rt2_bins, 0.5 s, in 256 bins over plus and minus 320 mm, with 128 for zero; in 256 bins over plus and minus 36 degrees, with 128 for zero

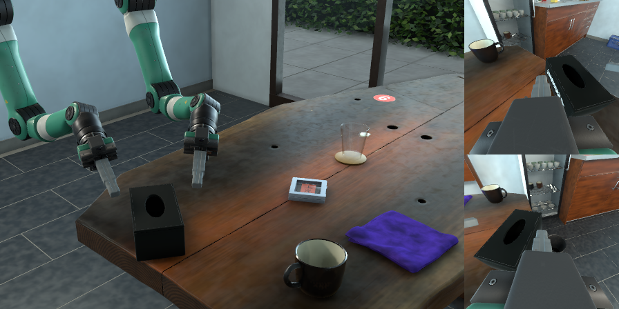R 517 -73 107, 91 -2 -41, -7 -99 -10, 0. L 571 102 106, 78 -50 -39, -50 -86 10, 0. Base. Camera 1540 -368 671, -79 45 -42, 50 87 0

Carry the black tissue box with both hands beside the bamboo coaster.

0 126 130 116 138 160 127 255 126 124 116 142 176 126 254 128 128 128
